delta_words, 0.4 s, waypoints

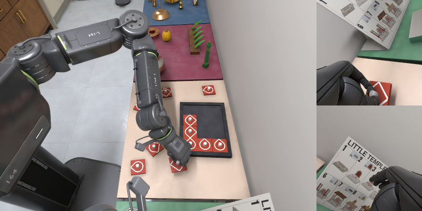R 24 426 -5, 0 100 0, 98 0 -22, 81, tips 13 -10 103, 18 89 104, 3 90 105, -11 90 102, -24 88 86. L 21 645 243, -1 100 0, -83 -1 56, 1, tips 13 -29 104, 13 -49 105, 6 -37 58, -8 -34 52, -17 -33 47. Base. Camera 703, -6 80 60, 100 7 0

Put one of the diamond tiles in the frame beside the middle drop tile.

R right 0 L right 74 up 7 away 89 cw 10 close 1t501492498i501508497m500500498r500500497l500500498 B500500500
